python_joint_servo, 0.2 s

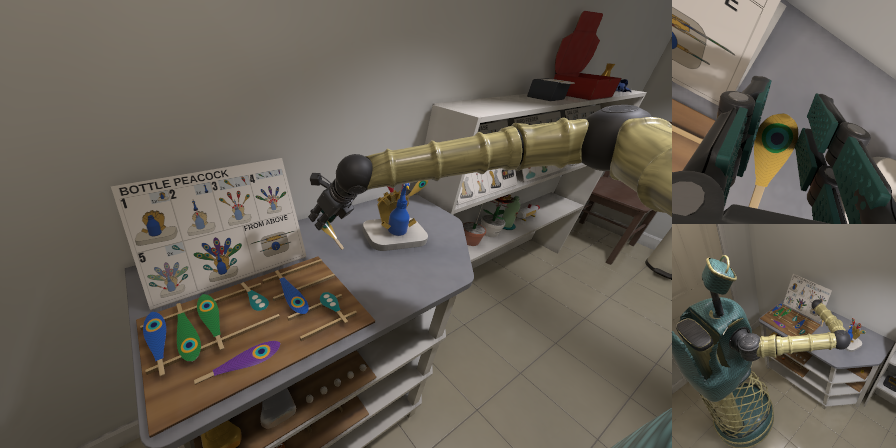R joints 92 44 74 103 53 57 54, 877 -166 919, 60 5 -80, 29 -94 16, 33. Torso joints 675. Base. Camera 204 158 1376, 74 -40 -54, -45 -89 4
arm.servo_j([1.601, 0.766, 1.296, 1.796, 0.917, 1.003, 0.935])
arm.gripper.move(0.033)
torso.move(0.675)
base.move(0.000, 0.000, 0.000)

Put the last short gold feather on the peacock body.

arm.servo_j([1.595, 0.847, 1.284, 1.876, 0.561, 0.983, 1.066])
arm.gripper.move(0.024)
torso.move(0.670)
